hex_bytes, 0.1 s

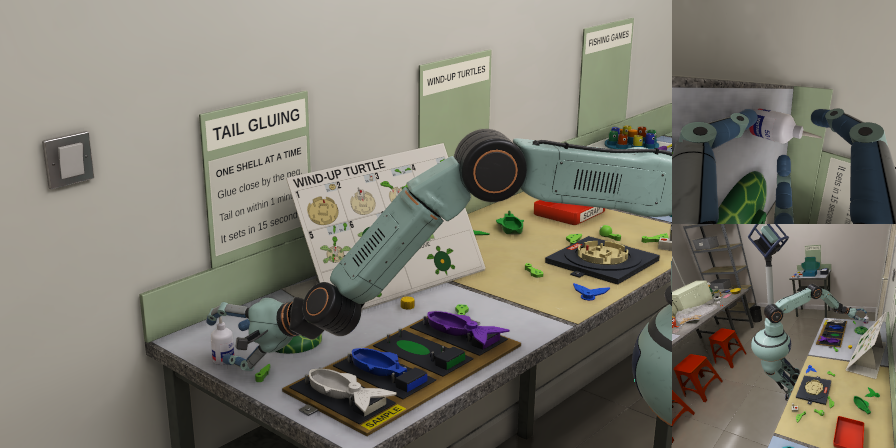R -214 761 1514, -76 42 50, -2 -78 62, 70, tips 0 -43 147, 37 22 147, -37 21 146. Base. Camera 823, -1 34 94, 100 3 0

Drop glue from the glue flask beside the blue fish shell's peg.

8007F685B80080080082480080D7F3800800800800800800800800800
